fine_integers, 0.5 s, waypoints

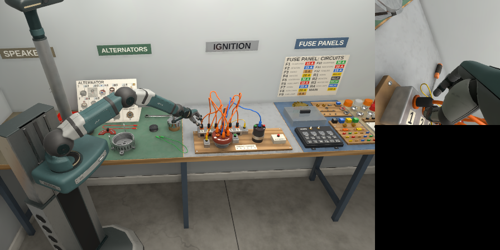R 435 703 959, 56 17 -81, -12 98 12, 14, tips 14 27 124, 15 68 125, 6 43 70. Base. Camera 879 -550 1895, -32 75 -58, 93 38 -2
43477,70342,95887,-1050,25274,2060,1378,1441,2662,12436,1505,6799,12529,623,4282,7020,0,0,0

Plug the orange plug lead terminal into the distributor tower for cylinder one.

37358,67378,98998,-1751,25268,2265,1336,1462,2674,12438,1465,6743,12535,629,4305,7380,4,0,1
